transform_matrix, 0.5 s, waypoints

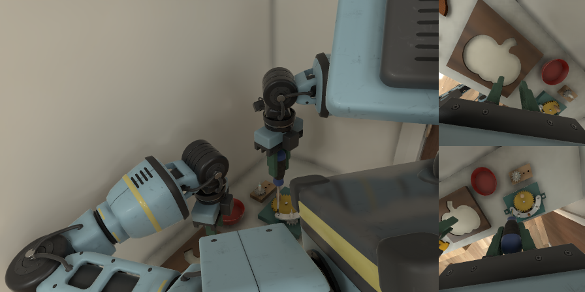R 485 95 199, 1 0 -100, 51 -86 1, 29. L 403 269 117, 9 -1 -100, 90 -43 9, 33. Base. Camera -118 282 695, 83 -7 -56, -15 -98 -9
right matrix: 0.862 0.507 0.010 0.485 0.507 -0.862 -0.004 0.095 0.007 0.009 -1.000 0.199; gripper: 0.029
left matrix: 0.425 0.900 0.093 0.403 0.905 -0.426 -0.010 0.269 0.031 0.089 -0.996 0.117; gripper: 0.033
base: 0.000 0.000 0.000

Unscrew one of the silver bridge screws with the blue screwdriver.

right matrix: 0.820 -0.573 0.006 0.487 -0.573 -0.820 -0.006 0.097 0.008 0.001 -1.000 0.199; gripper: 0.000
left matrix: 0.420 0.903 0.086 0.403 0.907 -0.420 -0.022 0.269 0.016 0.088 -0.996 0.117
